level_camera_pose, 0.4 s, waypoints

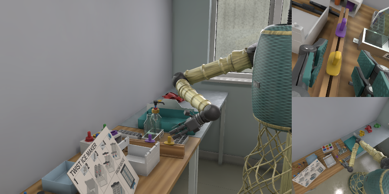R 152 607 1452, -78 57 26, 32 0 95, 52. Camera 1545, 0 27 96, 100 1 0
R538652613422557526532500595052

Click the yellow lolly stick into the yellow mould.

R535654613422557525530500595026
